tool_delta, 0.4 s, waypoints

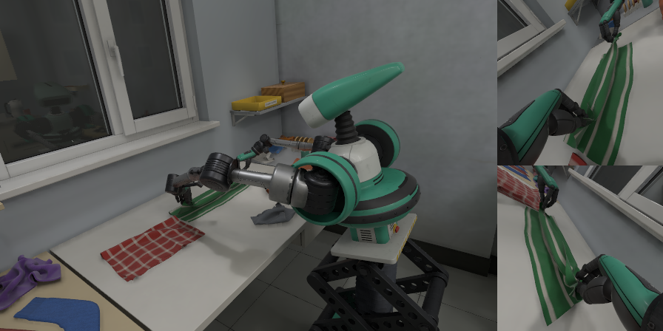R -96 600 1508, -27 96 -4, -95 -28 -15, 0, tips 14 51 120, 24 58 126, 4 51 124, -13 49 121, -28 51 109. L -327 599 1215, -3 96 27, 5 27 -96, 0, tips 15 -47 124, 24 -53 127, 2 -47 125, -13 -47 122, -28 -49 110. Base. Camera 1442, -3 35 94, 100 9 0

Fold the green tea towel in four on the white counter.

R505493504503501499500t504516491i497482493m501495498r500501500l500501500 L504505503498500502501t504471486i495521491m502508496r500500500l500500500 B500500500
